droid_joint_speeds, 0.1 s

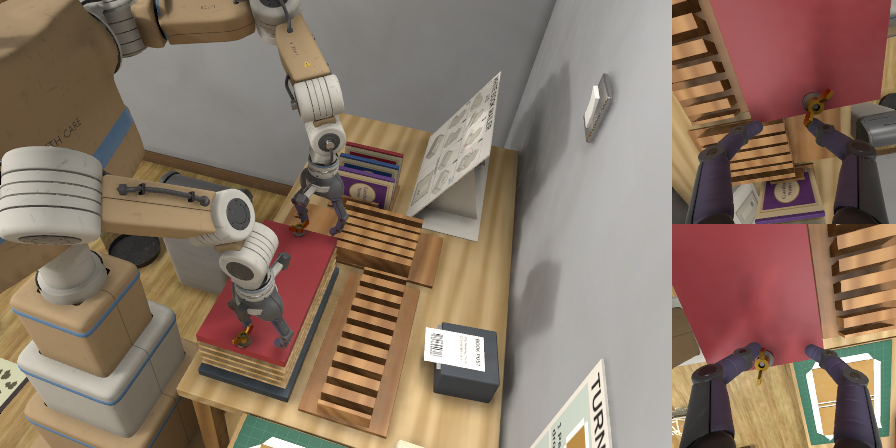R joints 106 -14 -139 67 -35 32 -164, 440 -20 155, -1 12 -99, 97 -22 -3, 50, tips 0 -34 146, 0 33 147. L joints 102 27 -122 85 -64 12 141, 438 271 155, -1 0 -100, -99 13 1, 51, tips 0 35 146, 0 -33 147. Torso joints 588. Base. Camera 680 -473 914, -19 69 -69, 94 32 6

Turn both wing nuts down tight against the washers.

[-0.02, 0.14, -0.14, -0.12, 0.07, 0.13, -0.18, 0.61, 0.000, 0.000, 0.000, 0.000, 0.000, 0.000, -0.06, -0.27, 0.10, -0.17, -0.06, 0.03, 0.12, 0.60, 0.000, 0.000, 0.000, 0.000, 0.000, 0.000, 0.000, 0.000, 0.000, 0.00]
